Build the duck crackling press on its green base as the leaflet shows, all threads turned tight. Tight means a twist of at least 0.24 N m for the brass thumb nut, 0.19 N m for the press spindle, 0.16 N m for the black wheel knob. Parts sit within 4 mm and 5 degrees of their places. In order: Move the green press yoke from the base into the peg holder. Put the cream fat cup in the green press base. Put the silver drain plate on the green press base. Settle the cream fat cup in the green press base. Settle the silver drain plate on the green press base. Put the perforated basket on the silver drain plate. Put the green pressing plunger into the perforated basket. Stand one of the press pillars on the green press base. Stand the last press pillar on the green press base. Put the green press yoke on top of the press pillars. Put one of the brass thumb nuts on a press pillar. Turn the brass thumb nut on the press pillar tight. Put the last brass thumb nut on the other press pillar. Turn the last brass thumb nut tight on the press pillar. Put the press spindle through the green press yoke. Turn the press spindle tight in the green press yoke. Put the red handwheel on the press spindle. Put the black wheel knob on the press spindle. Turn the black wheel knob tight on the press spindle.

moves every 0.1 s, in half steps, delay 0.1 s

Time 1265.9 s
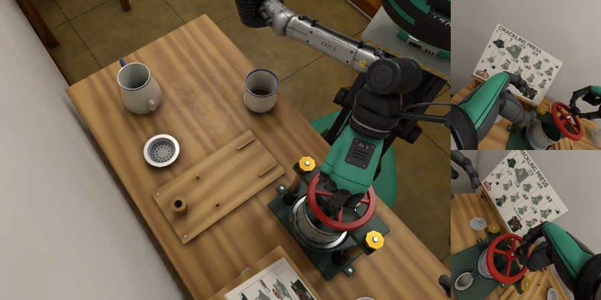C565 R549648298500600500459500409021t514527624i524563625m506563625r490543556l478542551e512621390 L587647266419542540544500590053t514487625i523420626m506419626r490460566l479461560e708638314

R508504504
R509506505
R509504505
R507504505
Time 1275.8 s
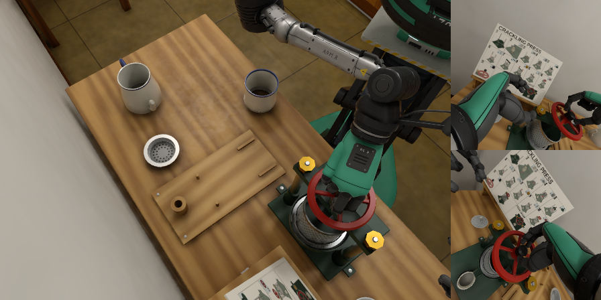C565 R551653298500600500459500409029t515523624i524567626m506567625r490543556l478541551e513625390 L587647266419542540544500590053t514487625i523420626m506419626r490460566l479461560e708638314

R498500491t500480499i500517500m500517500r500498506l500499504
R498500491t500481500i499518500m500518500r500497504l501498504
R498500491t500484500i499518500m500518500r500500504l500499504
R497498493t500492500
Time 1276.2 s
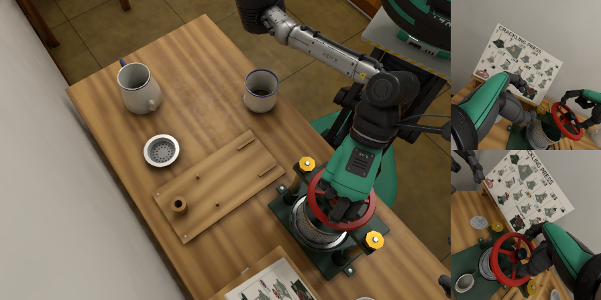C565 R550653296500600500459500409070t515502624i524587626m506587626r490540562l478539556e513625389 L587647266419542540544500590053t514487625i523420626m506419626r490460566l479461560e708638314

R497498493r500501503l500501503
R498500494r500500502l501500502
R498500494
R498500491
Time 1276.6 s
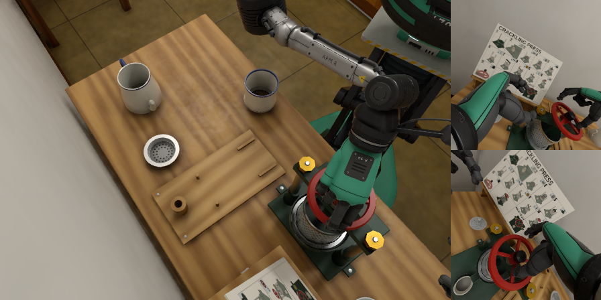C565 R549653295500600500459500409084t515497624i523596626m507596626r490540566l479539559e514624388 L587647266419542540544500590053t514487625i523420626m506419626r490460566l479461560e708638314

R502500477
R506500467
R505500465
R499500470
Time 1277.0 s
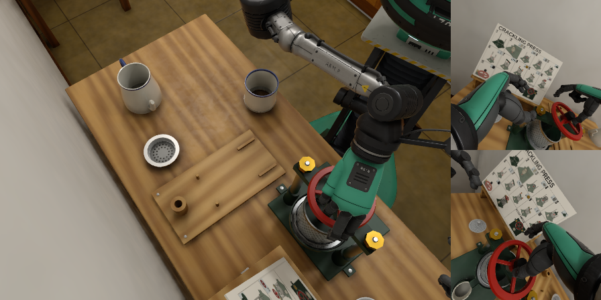C565 R550653290500600500459500409086t515495624i523596626m506596626r490540566l479539560e516624385 L587647266419542540544500590053t514487625i523420626m506419626r490460566l479461560e708638314

R490500475t499504501
R481500479t499506502
R474500487t497508502
R469500497t494510502
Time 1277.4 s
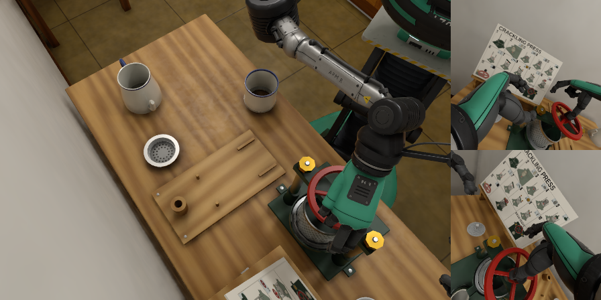C565 R549653285500600500459500409090t521491624i523596626m506596626r490540566l479539560e519624382 L587647266419542540544500590053t514487625i523420626m506419626r490460566l479461560e708638314

R466500509t491510501
R469502520t487507500
R476504527t485505500
R481506534t482500500
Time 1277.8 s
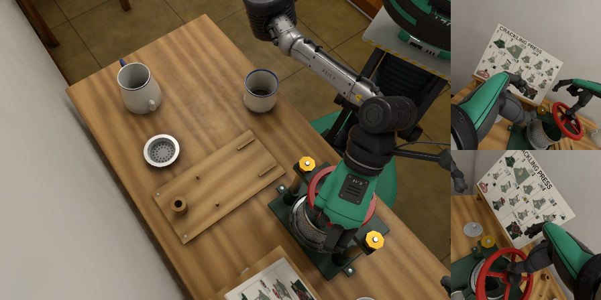C565 R546653286500600499458500409077t531504625i523596626m506596626r490540566l479539560e517624384 L587647266418542540544500590053t514487625i523420626m506419626r490460566l479461560e708638314

R492506535t478494499
R502508532t475485498e487498516
R517508525t473476497
R529508517502496499500t481469496
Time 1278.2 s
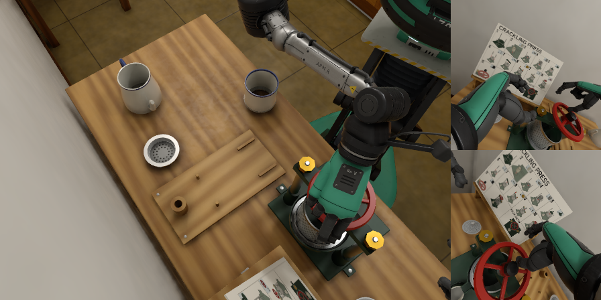C565 R544653290500600500457499410061t511520624i523596626m506596626r490540566l479539560e515624387 L586647265419542540544500590053t514487625i523420626m506419626r490460566l479461560e708638313

R532502502t493474495
R524500485t506491499
R511500476t514503503
R500500474t514507504
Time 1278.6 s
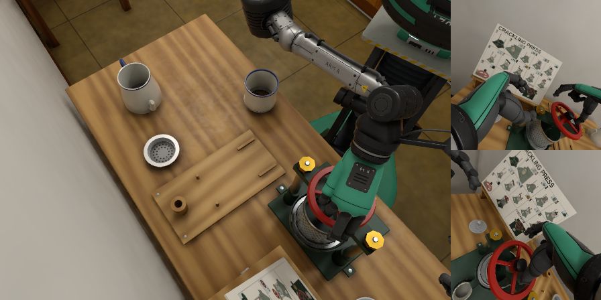C565 R550653290500600500459500409091t503490621i523596626m506596626r490540566l479539560e516624385 L587647266419542540544500590053t514487625i523420626m506419626r490460566l479461560e708638314

R490500478t510508503
R481500479t507512503
R474500487t503514503
R469500494t498515503
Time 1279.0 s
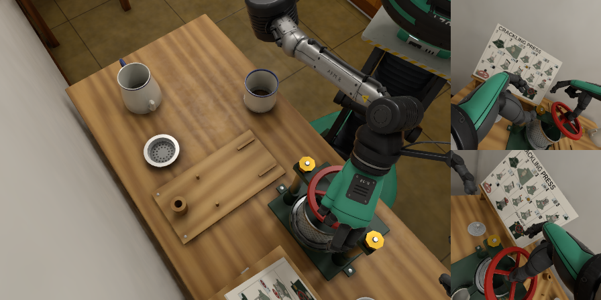C565 R549653285501600500459501409092t521489623i523596626m506596626r490540566l479539560e518624382 L587647266419542540544501590053t514487625i523420626m506419626r490460566l479461560e708638314

R468502505t493514502
R470504517
R476504527t485506500
R485504533t483498499
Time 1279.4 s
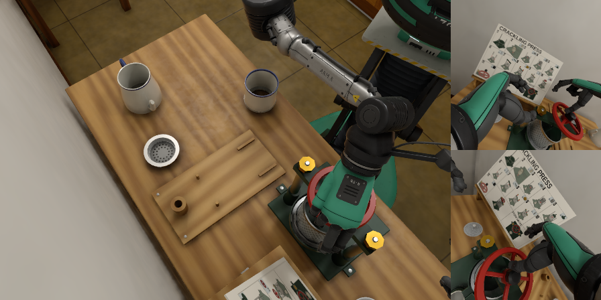C565 R545653286501600500458500409071t527510626i523596626m506596626r490540566l479539560e517624384 L587647266418542540544500590053t514487625i523420626m506419626r490460566l479461560e708638314

R504504533t484490499
R517502527t490484498
R527500514t497483498
R528498503t501487498
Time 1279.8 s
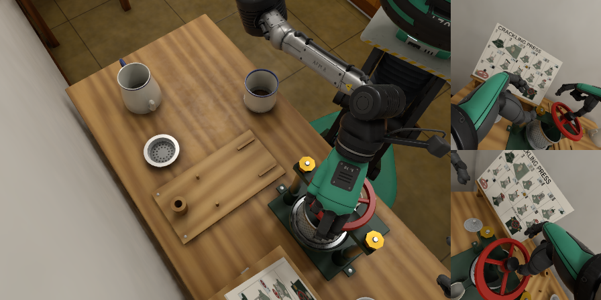C565 R545654292500600500458500409078t507503624i523596626m506596626r490540566l479539560e514625388 L586647266419542540544500590053t514487625i523420626m506419626r490460566l479461560e708638314

R527500491t504491499
R519500485t505495500
R511500478t506501501
R501500476t506505502
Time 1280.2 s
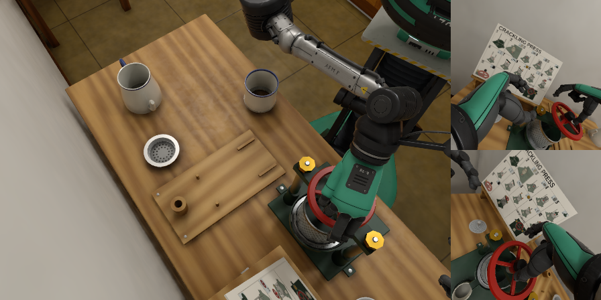C565 R550654289500600500459500409090t511491623i523596626m506596626r490540566l479539560e516625385 L587647266419542540544500590053t514487625i523420626m506419626r490460566l479461560e708638314

R491500476t505507502e508490488
R481500479t503509502
R474500487t500511502
R471500495t496512502
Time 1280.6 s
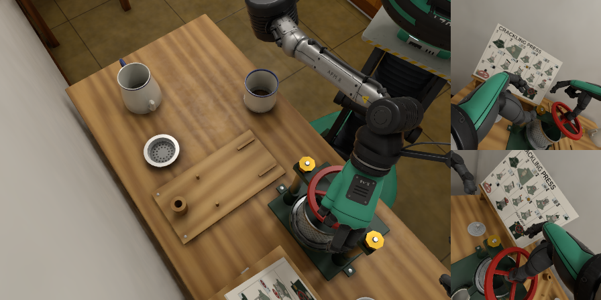C565 R549654285500600500459500409091t521491623i523596626m506596626r490540566l479539560e518623382 L587647266419542540544500590053t514487625i523420626m506419626r490460566l479461560e708638314

R467500506t492511502
R470502517t489508501
R476504527t484506501
R481506531t481501500
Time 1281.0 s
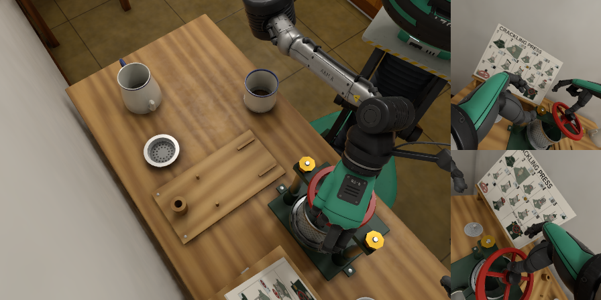C565 R545653286501600500458500409075t530506625i523596626m506596626r490540566l479539560e517623384 L587647266418542540544500590053t514487625i523420626m506419626r490460566l479461560e708638314

R487508526t478492499
Rt480483497
Rt489481497
Rt500490498
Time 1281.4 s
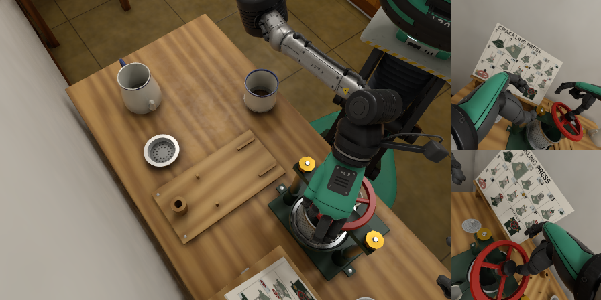C565 R543654290501600500458500409079t507503624i523596626m506596626r490540566l479539560e514624387 L586647266419542540544500590053t514487625i523420626m506419626r490460566l479461560e708638313

Rt508496501
Rt510500501
hold
R500500497t507503501
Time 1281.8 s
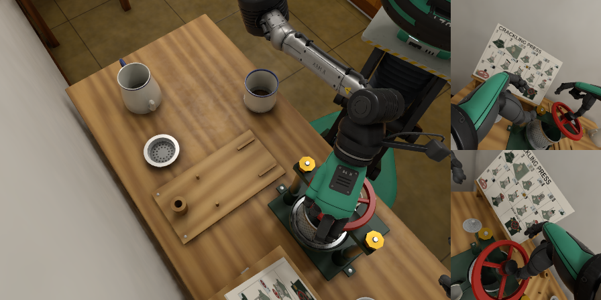C565 R543654290500600500459500409086t510495624i523596626m506596626r490540566l479539560e514624387 L587647266419542540544500590053t514487625i523420626m506419626r490460566l479461560e708638314

Rt507503501
hold
Rt508504501
Rt508505501
R507500502t509505501
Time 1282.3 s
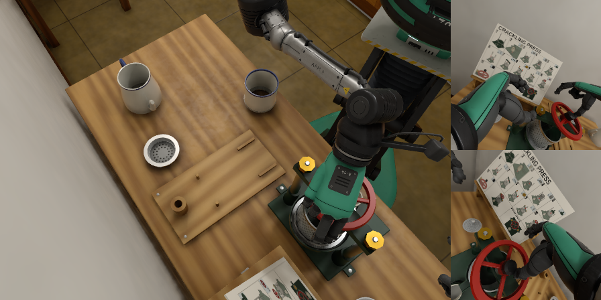C565 R543654290500600500459500409086t511495624i523596626m506596626r490540566l479539560e514624387 L586647266419542540544500590053t514487625i523420626m506419626r490460566l479461560e708638314

R515500509t509506501
R523500510t510505501
R529500505
R533500496t511502501
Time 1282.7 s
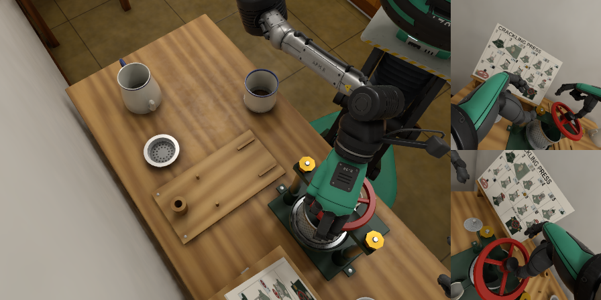C565 R544654291500600500459500409083t512498624i523596626m506596626r490540566l479539560e514625388 L586647266419542540544500590053t514487625i523420626m506419626r490460566l479461560e708638314

R531500485t512504501
R521500475
R509500472t504506501
R495500475t496500501
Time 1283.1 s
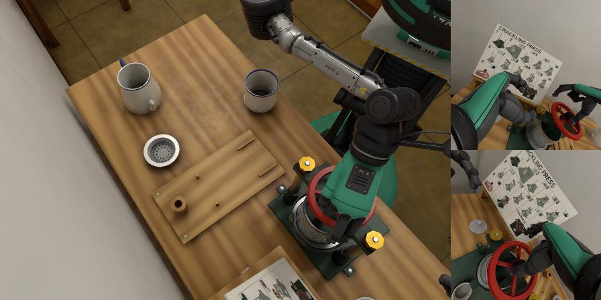C565 R550654289500600500459500409082t523499625i523596626m506596626r490540566l479539560e517625384 L587647266419542540544500590053t514487625i523420626m506419626r490460566l479461560e708638314

R486500480t493497500
R481498487t493497500
R475498495t493498499
R471500505t491499499
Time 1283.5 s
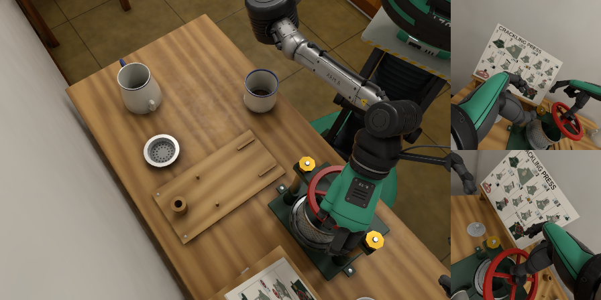C565 R548654284501600500459500409083t522498625i523596626m506596626r490540566l479539560e519624382 L587647266419542540544500590053t514487625i523420626m506419626r490460566l479461560e708638314

R470502514t489499499
R476502524t485497499e480496524
R482504532
R493504536t481488497
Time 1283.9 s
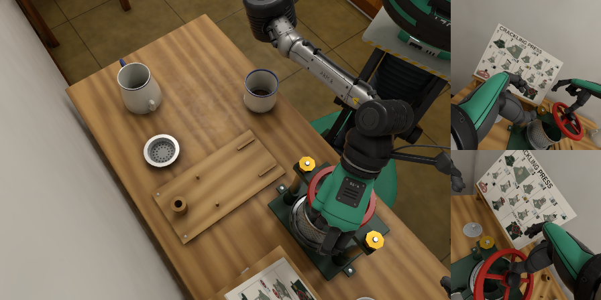C565 R545654285501600500458500409074t526507626i523596626m506596626r490540566l479539560e517624384 L587647265418542540544500590053t514487625i523420626m506419626r490460566l479461560e708637314

R509506534t484481496
R524502524t493480496
R529498510t501491498
R527500496t508502502
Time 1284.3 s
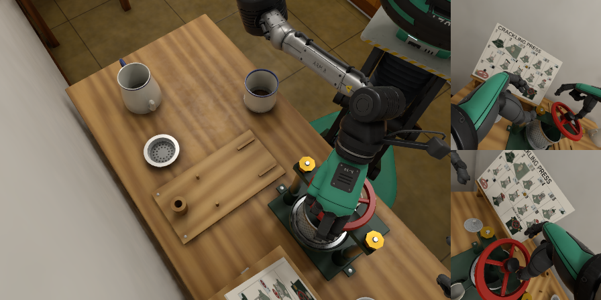C565 R545654291500600500458500409087t505494622i523596626m506596626r490540566l479539560e514624388 L586647266419542540544500590053t514487625i523420626m506419626r490460566l479461560e708637314

R521502485t509506503
R512500480t507506502
R505498478t505506501
R495498475t504508502
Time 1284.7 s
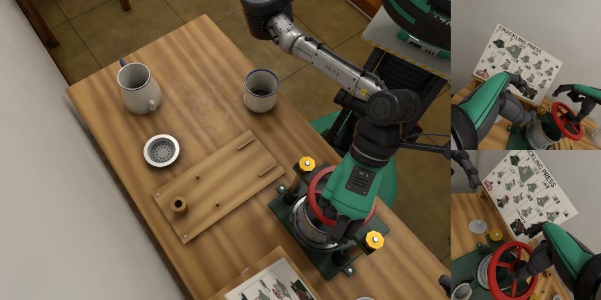C565 R550654289500600500459500409090t512491623i523596626m506596626r490540566l479539560e517624385 L587647266419542540544500590053t514487625i523420626m506419626r490460566l479461560e708637314

R487498474t502509502
R478500482t499510502
R470500491t496510501
R467500504
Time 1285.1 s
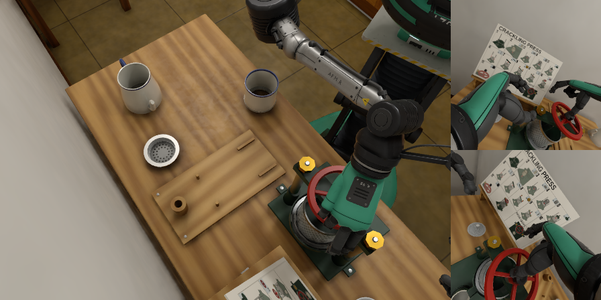C565 R549654284500600500459500409085t520496625i523596626m506596626r490540566l479539560e519624382 L587647266419542540544500590053t514487625i523420626m506419626r490460566l479461560e708637314

R471500515t492503500
R478500523t487500500
R483502529t486497500
R488504533t480493499
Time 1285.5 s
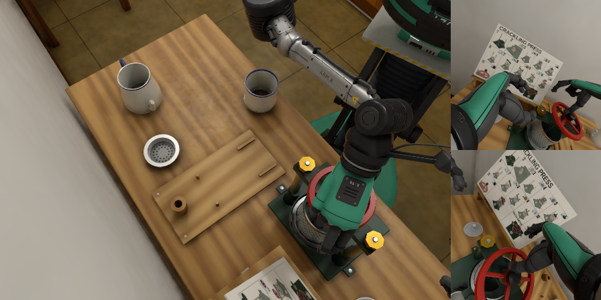C565 R545654286501600499458500409075t529506625i523596626m506596626r490540566l479539560e517624384 L587647266418542540544500590053t514487625i523420626m506419626r490460566l479461560e708637314

R495504535t475488498
R505506535t472482497
R515506531t469475496
R521506526t470467494e497498503
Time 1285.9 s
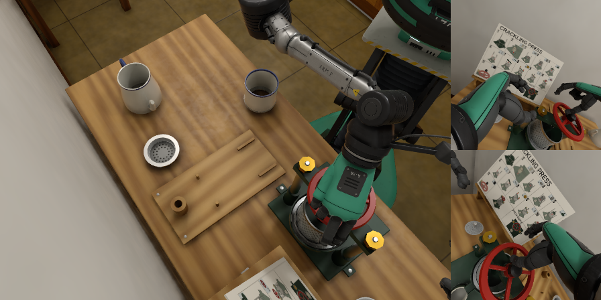C565 R547654289501600499457499410061t529520625i523596626m506596626r490540566l479539560e515625386 L587647265418542540544500590053t514487625i523420626m506419626r490460566l479461560e708637314

R522508524t470460492
R515508521t471453490
R502508522t472455487
Rt497490496
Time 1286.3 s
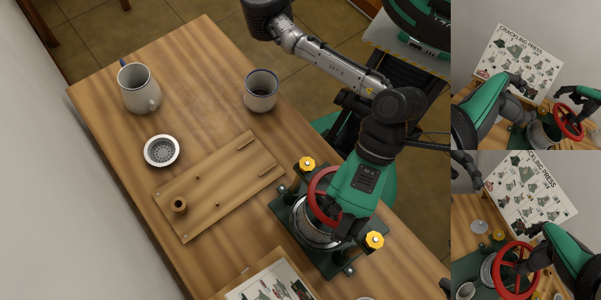C565 R551655291500600500457501410088t504493622i523596626m506596626r490540566l479539560e516625386 L587647265419542540544500590053t514487625i523420626m506419626r490460566l479461560e708638313

Rt516511506
Rt519517509
Rt514514506
hold
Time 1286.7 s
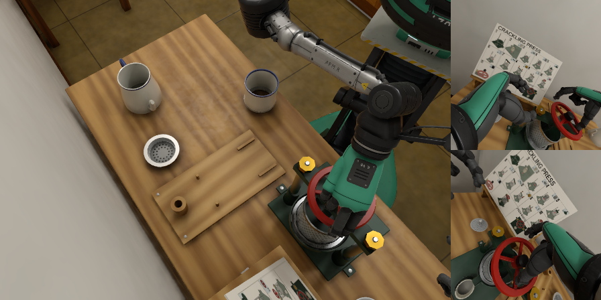C565 R551655292500600500458500409091t509490622i523596626m506596626r490540566l479539560e515625386 L586647266419542540544500590053t514487625i523420626m506419626r490460566l479461560e708637314

hold
hold
R500498503
R500498503
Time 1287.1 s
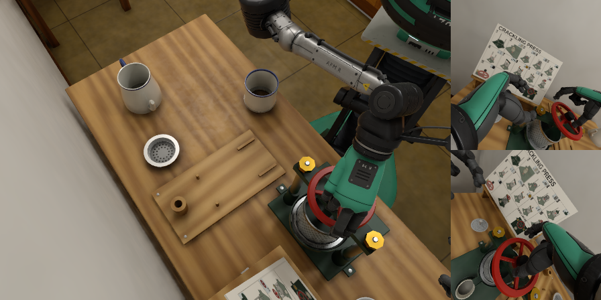C565 R551654292500600500459500409085t515497625i523596626m506596626r490540566l479539560e516625386 L587647266419542540544500590053t514487625i523420626m506419626r490460566l479461560e708637314

hold
hold
hold
R495498491
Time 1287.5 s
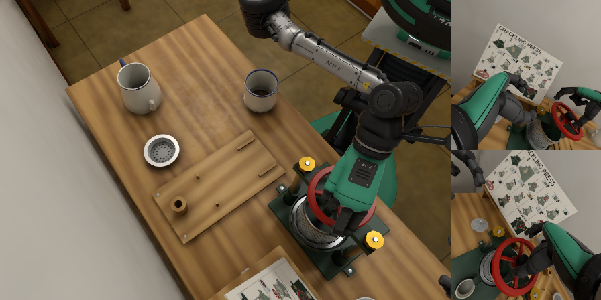C565 R551654292500600500459500409084t515497625i523596626m506596626r490540566l479539560e515625386 L587647266419542540544500590053t514487625i523420626m506419626r490460566l479461560e708638314

R492496478
R495496471
R496498473
R490498475
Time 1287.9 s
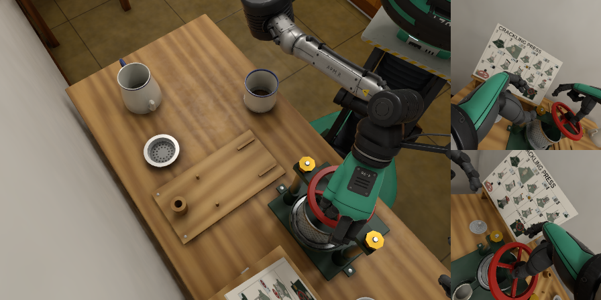C565 R550654288501600500459500409088t516493624i523596626m506596626r490540566l479539560e517624384 L587647266419542540544500590053t514487625i523420626m506419626r490460566l479461560e708638314

R480500478t499506501
R472500487t497508501
R466500496t494509501
R466500509t490509501
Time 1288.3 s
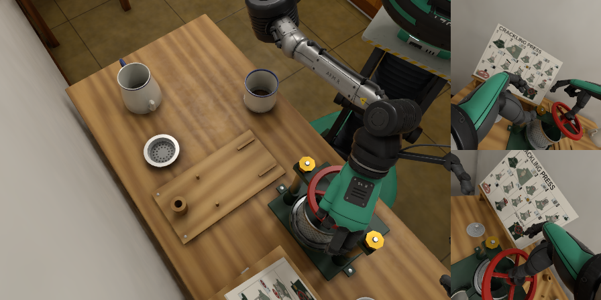C565 R548653284501600500458500409086t524495624i523596626m506596626r490540566l479539560e518624382 L587647266418542540544500590053t514487625i523420626m506419626r490460566l479461560e708637314

R469502520
R474502529t482505500
R479504535t478503500
R488506536t475499500
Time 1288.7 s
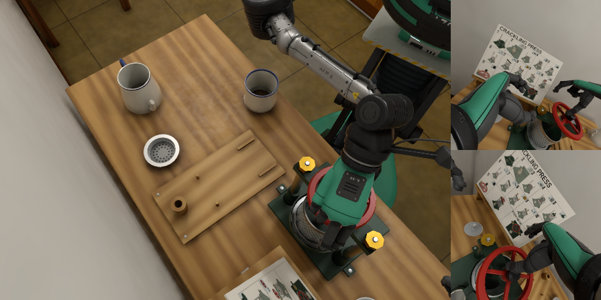C565 R546653287501600499457500410077t534505624i523596626m506596626r490540566l479539560e516624385 L588647266418542540544500590053t514487625i523420626m506419626r490460566l479461560e708637314

R495506535t472493499
R507508531t469487498
R513508526t466482497e495500507
R515508519t465481496e498496501
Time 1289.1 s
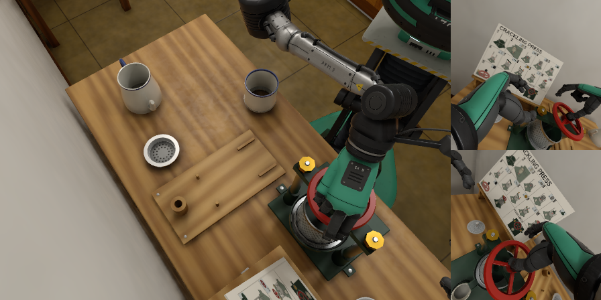C565 R549653291501600499457500410075t528506625i523596626m506596626r490540566l479539560e515625387 L587647265418542540544500590053t514487625i523420626m506419626r490460566l479461560e708638314

R515502506t475492495
Rt504499501
R507500497t515503503
Rt517505504
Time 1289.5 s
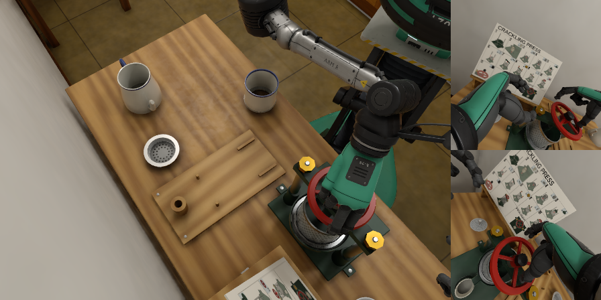C565 R550654293500600500458500409088t501493622i523596626m506596626r490540566l479539560e515624387 L586647266419542540544500590053t514487625i523420626m506419626r490460566l479461560e708638314

hold
hold
Rt502500500
hold
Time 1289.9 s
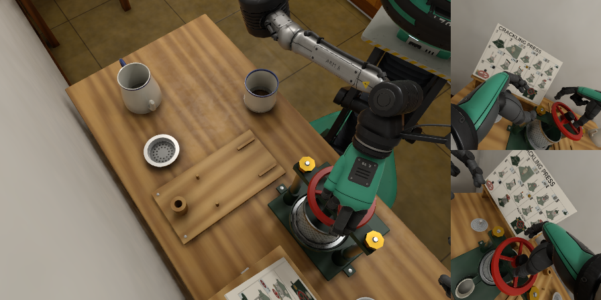C565 R551654293500600500459500409084t514497625i523596626m506596626r490540566l479539560e515624386 L587647266419542540544500590053t514487625i523420626m506419626r490460566l479461560e708637314

hold
R502500499
R502500496
hold
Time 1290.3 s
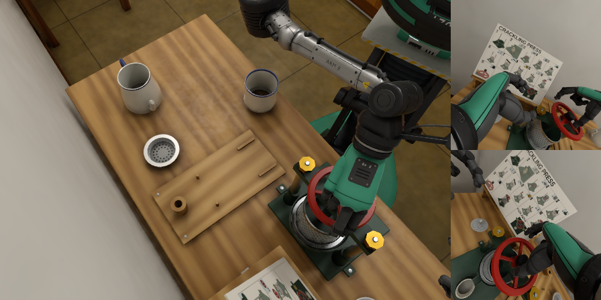C565 R551654292500600500459500409084t515497625i523596626m506596626r490540566l479539560e515624386 L587647266419542540544500590053t514487625i523420626m506419626r490460566l479461560e708637314

hold
hold
R501500504500490500500t500505500i500496500m500495500
R500500510500478500500t500510500i500490500m500489500
